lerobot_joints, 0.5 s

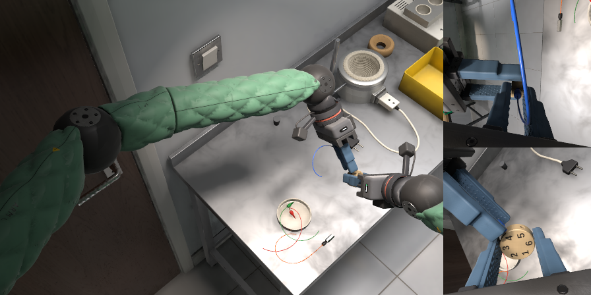R joints 45 74 -75 111 -113 23 -149, 710 -398 186, 55 45 -70, 28 -89 -36, 39. L joints 74 -8 -100 52 128 -70 167, 732 -379 207, -54 -44 -72, 66 31 -68, 16. Torso joints 927. Camera 158 -187 1190, 52 9 -85, 8 -100 -6
{"right_j1.pos": 45.5, "right_j2.pos": 73.9, "right_j3.pos": -74.9, "right_j4.pos": 111.0, "right_j5.pos": -113.3, "right_j6.pos": 22.7, "right_j7.pos": -148.9, "right_grip.pos": 36, "left_j1.pos": 74.1, "left_j2.pos": -8.4, "left_j3.pos": -100.0, "left_j4.pos": 51.5, "left_j5.pos": 127.8, "left_j6.pos": -70.3, "left_j7.pos": 166.8, "left_grip.pos": 15, "t1.pos": 927.5}

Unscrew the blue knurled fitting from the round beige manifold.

{"right_j1.pos": 45.5, "right_j2.pos": 74.0, "right_j3.pos": -74.9, "right_j4.pos": 111.0, "right_j5.pos": -113.3, "right_j6.pos": 22.7, "right_j7.pos": -148.9, "right_grip.pos": 27, "left_j1.pos": 66.3, "left_j2.pos": -8.2, "left_j3.pos": -84.0, "left_j4.pos": 51.5, "left_j5.pos": 109.9, "left_j6.pos": -77.8, "left_j7.pos": 111.2, "left_grip.pos": 15, "t1.pos": 926.9}
